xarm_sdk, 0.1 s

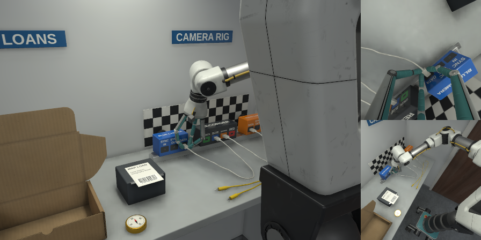R 632 -149 57, 25 2 -97, 91 35 24, 10, tips 0 -3 198, 16 16 201, -7 6 200. Base. Camera -178 280 481, 85 -41 -33, -43 -90 1
arm.set_servo_cartesian([631.8, -148.9, 56.7, 166.0, 4.1, 110.1])
arm.set_gripper_position(50)
arm.move_thumb(0.0, -2.8, 197.9)
arm.move_index(16.1, 15.6, 200.9)
arm.move_middle(-7.3, 6.1, 200.1)
base.move(0.0, 0.0, 0.0)

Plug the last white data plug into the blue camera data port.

arm.set_servo_cartesian([630.2, -149.2, 57.3, 165.4, 4.1, 110.0])
arm.set_gripper_position(43)
arm.move_thumb(0.0, 12.6, 191.9)
arm.move_index(2.3, 8.1, 196.7)
arm.move_middle(4.7, 9.0, 197.7)
base.move(0.2, 0.0, 0.0)
